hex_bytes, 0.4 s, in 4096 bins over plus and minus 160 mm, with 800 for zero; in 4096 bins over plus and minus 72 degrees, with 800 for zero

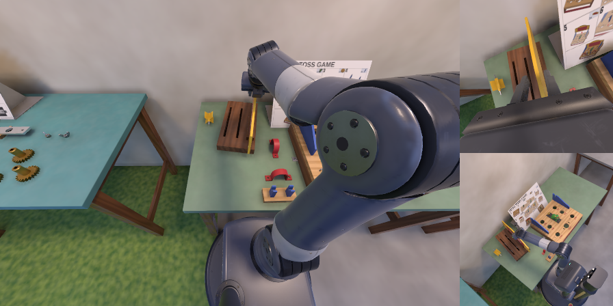R 104 344 555, 8 79 61, 99 1 -14, 33. Base. Head 0 53. Camera 561, 0 80 60, 100 0 0

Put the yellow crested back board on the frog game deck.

80B818A227EB802802B2F800800800800800
